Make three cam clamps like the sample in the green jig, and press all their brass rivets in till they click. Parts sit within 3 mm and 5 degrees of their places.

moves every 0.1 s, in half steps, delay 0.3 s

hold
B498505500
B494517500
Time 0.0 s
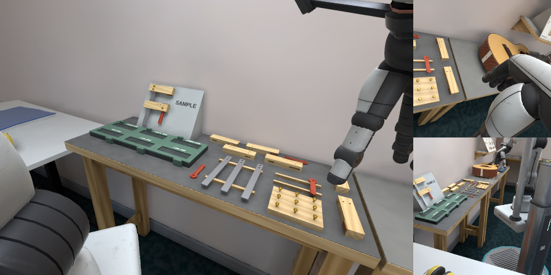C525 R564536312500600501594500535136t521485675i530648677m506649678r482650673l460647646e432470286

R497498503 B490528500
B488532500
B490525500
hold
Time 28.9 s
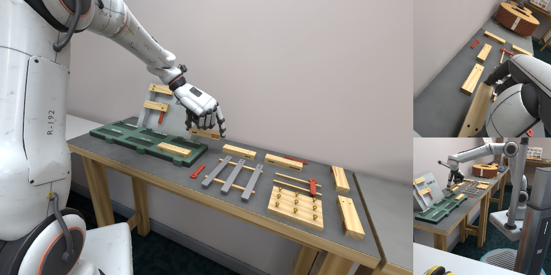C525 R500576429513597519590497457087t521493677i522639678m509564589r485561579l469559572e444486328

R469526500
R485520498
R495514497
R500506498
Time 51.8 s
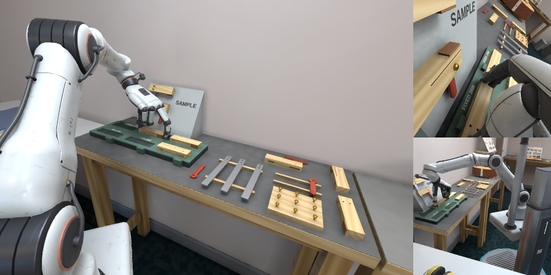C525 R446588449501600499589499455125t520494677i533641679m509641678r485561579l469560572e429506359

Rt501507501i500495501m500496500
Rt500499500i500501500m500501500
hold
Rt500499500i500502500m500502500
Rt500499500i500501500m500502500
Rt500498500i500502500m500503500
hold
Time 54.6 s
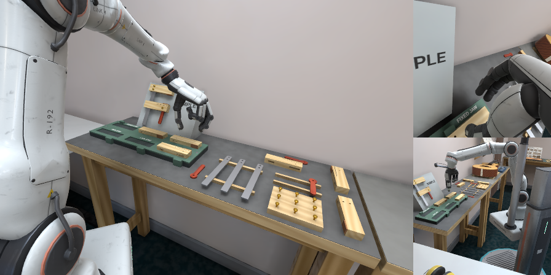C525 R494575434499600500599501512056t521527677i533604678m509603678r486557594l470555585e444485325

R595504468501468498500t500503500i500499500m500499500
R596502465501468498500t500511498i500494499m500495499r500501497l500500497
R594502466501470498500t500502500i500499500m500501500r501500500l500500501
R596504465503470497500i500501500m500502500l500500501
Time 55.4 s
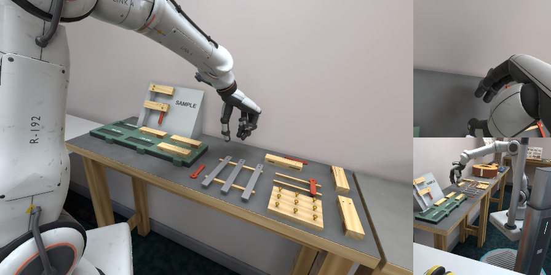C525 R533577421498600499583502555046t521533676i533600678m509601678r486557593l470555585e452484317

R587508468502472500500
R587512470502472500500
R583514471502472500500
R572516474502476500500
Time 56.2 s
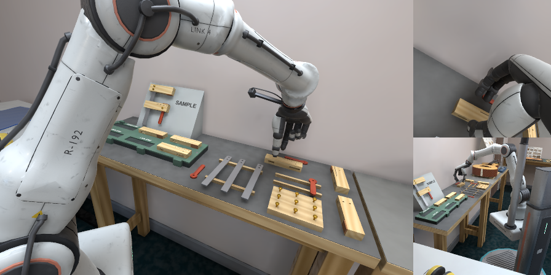C525 R571582409499600499551501586050t521531677i533602678m509602678r486557594l470556585e476493323

hold
R498498499500500500500
hold
hold
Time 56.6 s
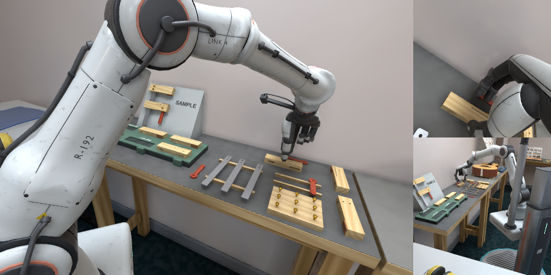C525 R577584408500600500546500589050t521531677i533602678m509602678r486557594l470556585e480495323

hold
hold
R499498496
hold
R497498497
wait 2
R500504498
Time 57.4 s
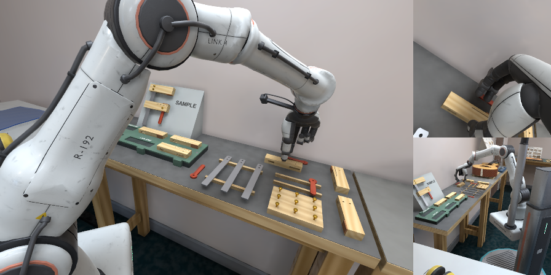C525 R577584407500600500546500589050t521531677i533602678m509602678r486557594l470556585e480495323

R500514498
R500526498
R500532498
R500528498
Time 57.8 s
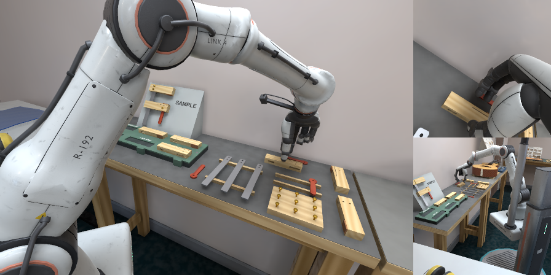C525 R577584407500600500546500589050t521531677i533602678m509602678r486557594l470556585e480495323

R500518498
R500506498
hold
hold
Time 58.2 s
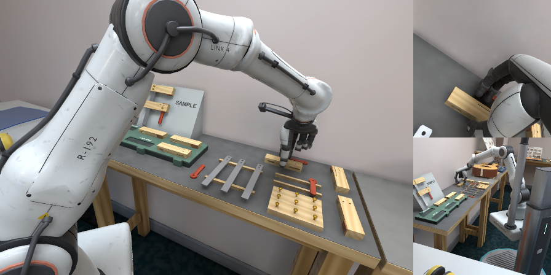C525 R577591407499600500546500589050t521531677i533602678m509602678r486557594l470556585e481496324

Rt500503500i500498500m500498500
Rt500509500i500492500m500492500
Rt500512500i500489500m500489500
Rt500511500i500488500m500489500
Rt500502499i500499499m500500499r500500499l500500499
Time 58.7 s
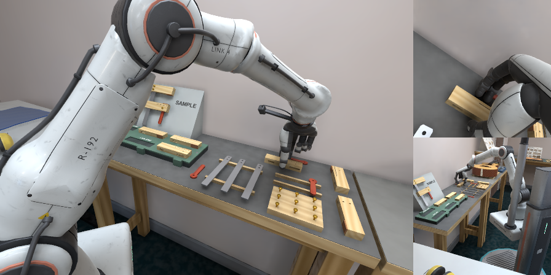C525 R577592407499600500546500589049t521531677i533602678m509602678r486557594l470556585e482496324

Rt501515495i499494498m500495497r500500497l500500497
Rt503530489i498488495m499488494r500500496l501500496
Rt504538486i498482494m499482493r500500496l501501496
Rt504535487i498481494r500500496l501501496
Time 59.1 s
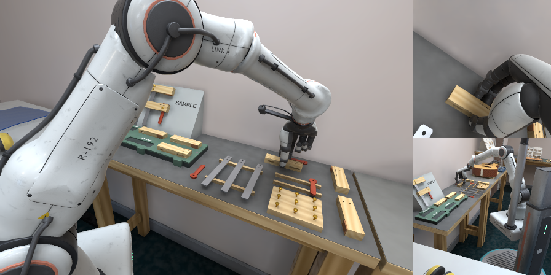C525 R577592407500600500546500589031t521540677i534592678m509593678r486557594l470556585e482496324

Rm499482493r500500496l501501496
Rt504535487r500501496
Rr500501496l500501497
Rr500501496l500501497
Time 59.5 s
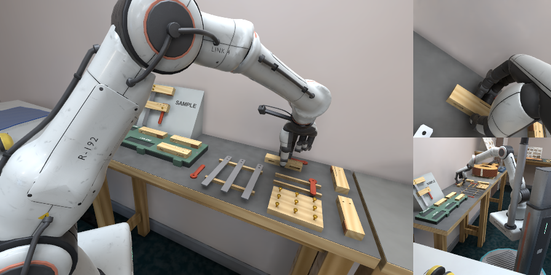C525 R577592407500600500546500589028t522544675i534593677m509593677r486557589l470556580e482496324

R498496499
R489490499r499501496l500501497
R480480501
R462466505
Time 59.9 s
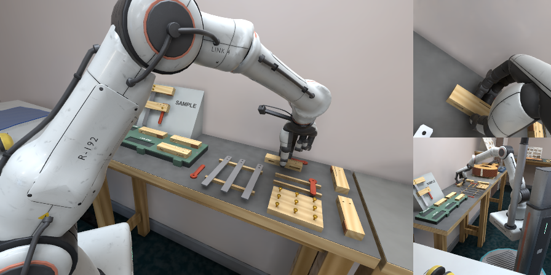C525 R577592407500600500546500589028t522543676i534592677m508592677r486558584l470558576e482496324

R444456508i497481494r500502499l500501499
R420448512498500500500
R401452515
R385462517498498500500
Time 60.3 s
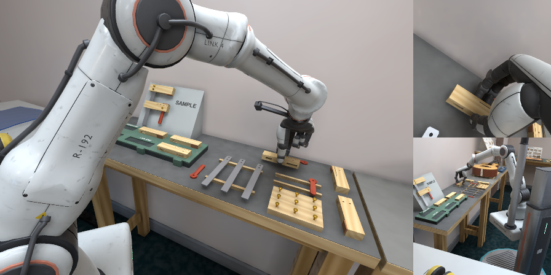C525 R572588408500600500546500589028t522543676i534592677m508592677r486559580l469559573e478494323

R378472516
R372484518497498503500
R371494518
R367500521
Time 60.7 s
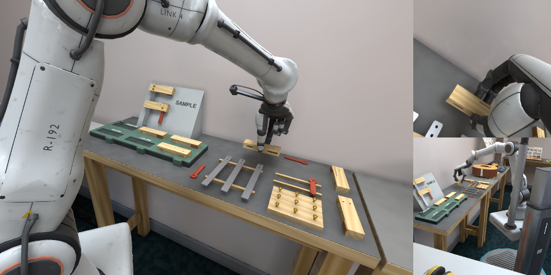C525 R552578412500600500546500589027t522543676i533592677m508592677r486560580l469560573e463486317

R367498521499498502500
R369498519
R367498519499498502500
R369498519499498502500
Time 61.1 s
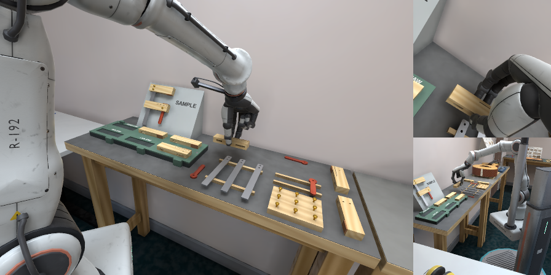C525 R523577416500600499546501589027t522543676i533592677m508592677r486560580l469560573e448482310

R371500520497498503500
R369500521
R369500521
R367502519499498504500
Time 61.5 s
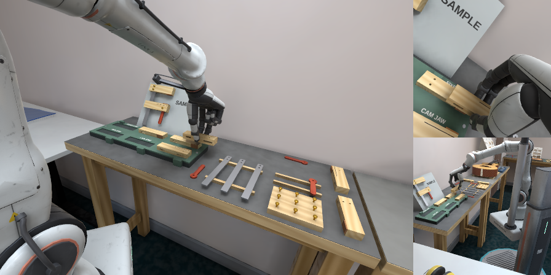C525 R494577420500600497545502589027t522543676i533592677m508592677r486560580l469560573e439481301

R372506518497496503500
R381514518
R399520517
R420524512
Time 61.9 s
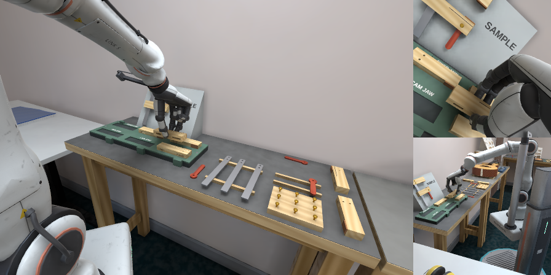C525 R465577425500600496545503589027t522543676i533592677m508592677r486560580l469560573e438480298

R442522508t503536486m500484494r499501499
R468518504
R486512501
R498506499
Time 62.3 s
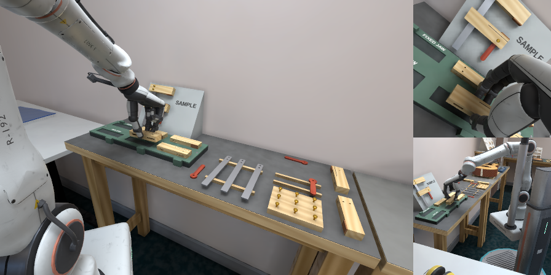C525 R442581428501600495544505590027t522543676i533592677m508592677r486560580l469560573e438481302

R501502498500500502500
hold
hold
hold
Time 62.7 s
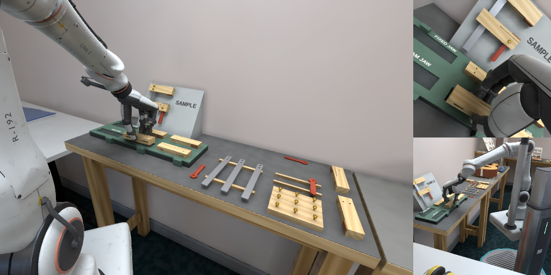C525 R438584429500600494543505590027t521544675i533592677m509593677r485561579l469560572e437481304

hold
hold
R502498500
hold
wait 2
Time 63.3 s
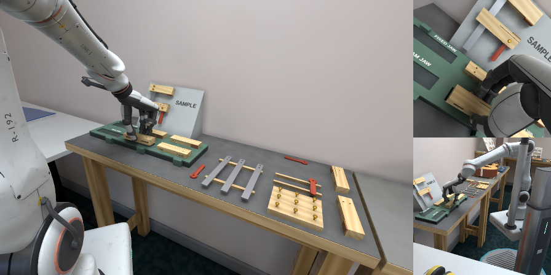C525 R438584429499600494543505590027t521544675i533592677m509593677r485561579l469560572e437481304

R501500498
R500502500500502498500
R499504502501504498500
R498504500
R500504500500500500500
R499504504
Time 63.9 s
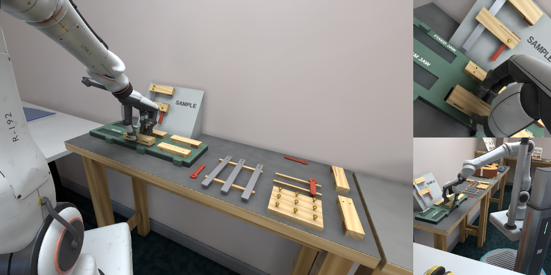C525 R438585429500600494544505590027t521544675i533592677m509593677r485561579l469560572e437481304

R499502504
R500502502
R501504498504500499500
R501508496510500499500
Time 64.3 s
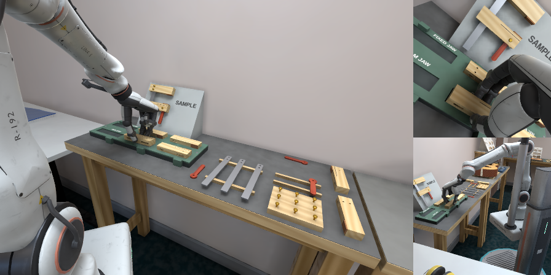C525 R438586430500600495545505589027t521544675i533592677m509593677r485561579l469560572e437481306

R500506494510500499500
hold
R501502498
hold
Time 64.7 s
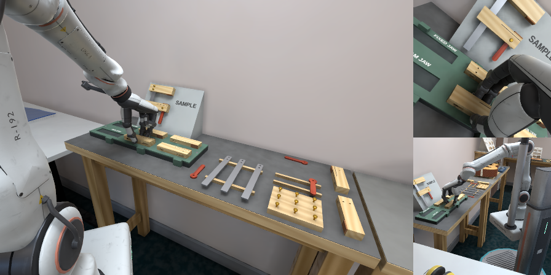C525 R437587430501600498545502589027t521543676i533592677m509592677r485561579l469560572e437481305

hold
R501498498
hold
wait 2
Rt502522493i498489497m500489496
